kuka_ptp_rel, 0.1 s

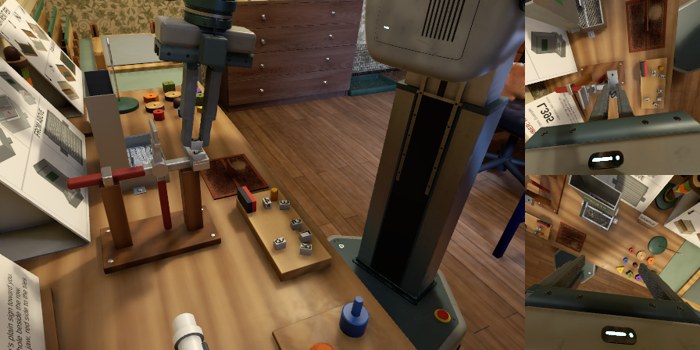R joints -11 121 18 118 -60 80 -147, 443 -444 347, 0 0 -100, 0 -100 0, 128. L joints 97 7 -96 97 -94 81 -17, 580 -92 186, 17 -5 -98, -94 31 -17, 17. Torso joints 712. Base. Camera 843 357 452, -56 -62 -55, -75 66 3

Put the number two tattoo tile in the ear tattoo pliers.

L: PTP_REL {A1 -0.08, A2 0.03, A3 -0.07, A4 0.19, A5 -0.13, A6 -0.05, A7 0.18}
L: GRIP(0.0)
